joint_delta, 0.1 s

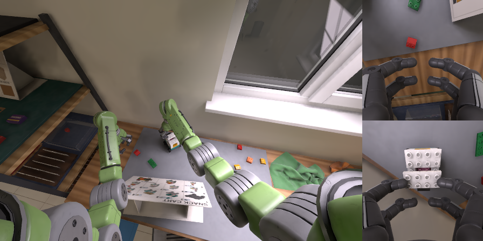R joints -25 32 18 44 145 111 52, 588 42 136, 4 3 -100, -47 89 0, 47, tips 18 -32 131, 18 31 131, -18 17 127, -18 -17 127. L joints 15 -6 50 63 50 -134 7, 493 310 161, 0 0 -100, -89 46 0, 18, tips 19 17 131, 18 -17 130, -18 -17 130, -18 17 130. Torso joints 824. Base. Camera 109 -1 883, 61 -3 -79, -5 -100 0

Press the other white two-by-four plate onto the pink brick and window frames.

R498502492499508486511485t500509496i500485494m500500499r500500500 L500500500500500500500499t500500500i500500500m500500500r500500500 B500500500
